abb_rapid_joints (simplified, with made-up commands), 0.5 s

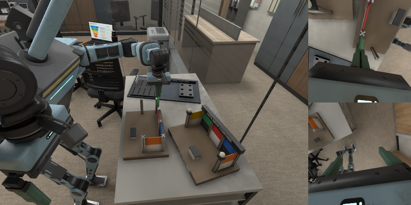R joints 160 67 -93 110 -60 116 -130, 378 -353 394, 0 1 -100, 0 -100 -1, 110. L joints 117 35 -79 93 90 -100 -22, 542 176 198, 0 -1 -100, -98 -18 0, 3. Torso joints 397. Base. Camera 577 -501 699, -6 77 -63, 100 9 1
T_ROB_R: MoveAbsJ [159.6,66.6,-93.5,110.5,-60.0,115.7,-129.6], v10, fine, tool0;
T_ROB_R: g_MoveTo 110.0;
T_ROB_L: MoveAbsJ [116.7,34.7,-78.9,92.6,90.1,-100.2,-22.0], v10, fine, tool0;
T_ROB_L: g_MoveTo 2.8;
Set_torso [396.8];
Set_base [0.0,0.0,0.0];

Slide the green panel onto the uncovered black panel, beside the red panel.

T_ROB_L: MoveAbsJ [115.6,34.8,-79.3,92.7,89.2,-99.3,-22.2], v30, fine, tool0;
T_ROB_L: g_MoveTo 0.0;
